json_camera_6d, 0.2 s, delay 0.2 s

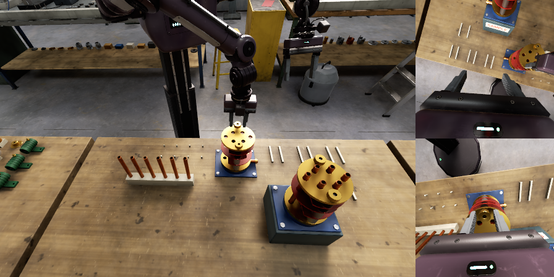R 116 -58 770, 4 66 75, 100 4 -8, 39. L 322 -220 698, 9 90 42, -99 12 -5, 82. Base. Camera 736, -4 -67 -75
{"right": {"position": [0.116, -0.058, 0.770], "rotation": [0.086, -0.747, 0.659, 0.996, 0.040, -0.084], "gripper": 0.039}, "left": {"position": [0.322, -0.220, 0.698], "rotation": [0.097, 0.416, -0.904, -0.991, 0.122, -0.050], "gripper": 0.082}, "base": [0.000, 0.000, 0.000]}

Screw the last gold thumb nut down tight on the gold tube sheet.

{"right": {"position": [0.117, -0.058, 0.769], "rotation": [-0.087, -0.742, 0.665, 0.996, -0.088, 0.032], "gripper": 0.002}, "left": {"position": [0.322, -0.219, 0.698], "rotation": [0.097, 0.417, -0.904, -0.991, 0.123, -0.049], "gripper": 0.082}, "base": [0.000, 0.000, 0.000]}
